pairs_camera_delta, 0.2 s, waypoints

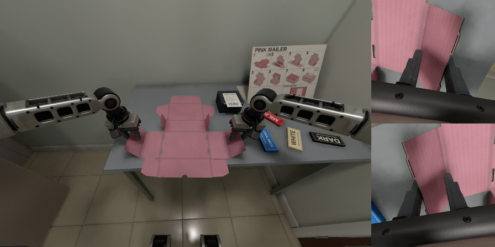R 218 65 562, -12 66 74, -99 -8 -8, 34. L -222 62 563, 11 66 74, -99 7 9, 34. Base. Head 0 49. Camera 514, 0 -66 -75

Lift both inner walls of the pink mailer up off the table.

R: position x=-17 y=-6 z=-7 rotation rx=+0.0 ry=+2.1 rz=-1.9 grip=-8 | L: position x=+18 y=-6 z=-6 rotation rx=+0.1 ry=-2.1 rz=+2.0 grip=-8 | base forward=+0 left=+0 turn_left=+0.0
